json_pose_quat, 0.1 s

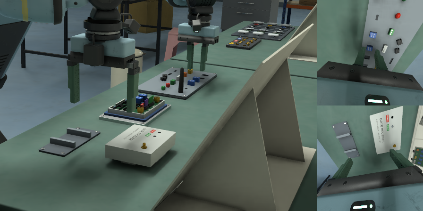R 610 -268 114, 1 0 -100, 100 5 1, 109. L 567 341 58, 1 -1 -100, -100 -5 -1, 28. Base. Camera 1104 -1095 412, -39 87 -30, 90 43 5
{"right": {"position": [0.610, -0.268, 0.114], "rotation": [0.003, 0.689, 0.725, 0.004], "gripper": 0.109}, "left": {"position": [0.567, 0.341, 0.058], "rotation": [0.001, -0.724, 0.690, -0.005], "gripper": 0.028}, "base": [0.000, 0.000, 0.000]}

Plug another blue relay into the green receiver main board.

{"left": {"position": [0.567, 0.343, 0.046], "rotation": [0.002, -0.724, 0.690, -0.005]}}
